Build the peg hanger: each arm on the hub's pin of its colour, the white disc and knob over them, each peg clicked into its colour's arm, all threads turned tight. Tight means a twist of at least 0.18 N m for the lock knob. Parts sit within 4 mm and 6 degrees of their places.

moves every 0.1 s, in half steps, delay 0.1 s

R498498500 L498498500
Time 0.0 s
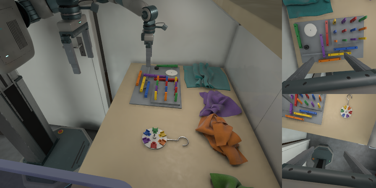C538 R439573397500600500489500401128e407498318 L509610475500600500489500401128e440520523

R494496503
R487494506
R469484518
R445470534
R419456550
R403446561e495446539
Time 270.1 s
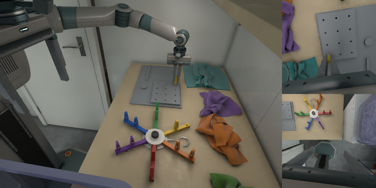C538 R436560332500600500468500405128e408482252 L549635456500600500401500516011e471544482

L496452407500532500500
L496470371500544500500
L496488344500556500500
L497494330500560500500e544506403
L496496324500564500500e544502391
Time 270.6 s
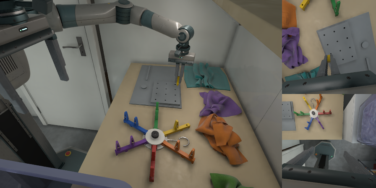C538 R436560332500600500468500405128e409482252 L549627438500600500407500538011e475540476

L496496320500564500500e541502381
L496496320498564500500e537506374
L496498320498562498500
L495498326498562498500
L496498334500558498500
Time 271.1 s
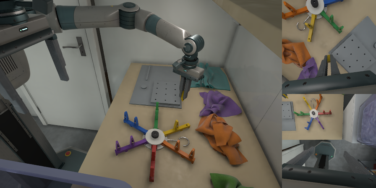C538 R436560332500600500468500405128e409482252 L549627403499600500432500574011e483540453

L494498359500550498500
L495496385500540498500
L495496424500528498500e505504422
L497496456500516500500
hold
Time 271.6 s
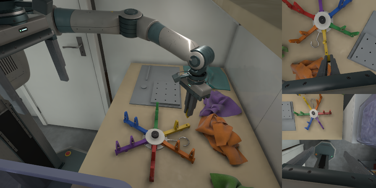C538 R436560332500600500468500405128e409482252 L549627375500600500461500592011e486542430

L499496492
hold
hold
hold
hold
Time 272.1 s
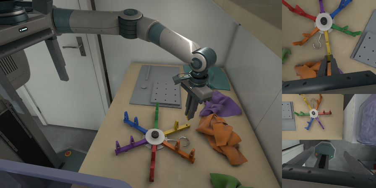C538 R436560332500600500468500405128e409482252 L549627373500600500463500593011e486542429

hold
L496498503
L497498505
hold
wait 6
L496512499
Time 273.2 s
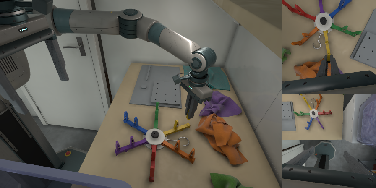C538 R436560332500600500468500405128e409482252 L549627373500600500463500593011e486542429

L493526497
L493536497
L494538499
L496534501500498498500
L496528501
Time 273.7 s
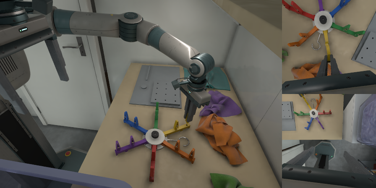C538 R436560332500600500468500405128e409482252 L548633373500600500463500593011e485546428

L498524500
L496524501
L498528500
L498532500
L498530500
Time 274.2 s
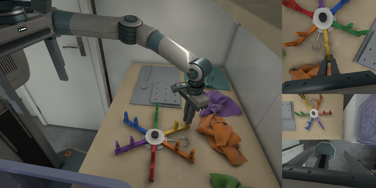C538 R436560332500600500468500405128e409482252 L548636373500600500462500593011e485548428

L498522500
L496512501
L496502501
L496500501
hold
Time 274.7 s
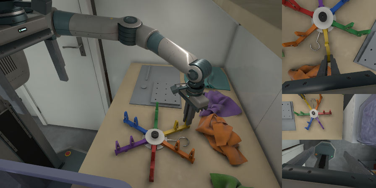C538 R436561332500600500468500405128e409482252 L548637373500600500462500593011e485549427

hold
hold
L496496501
hold
hold
hold
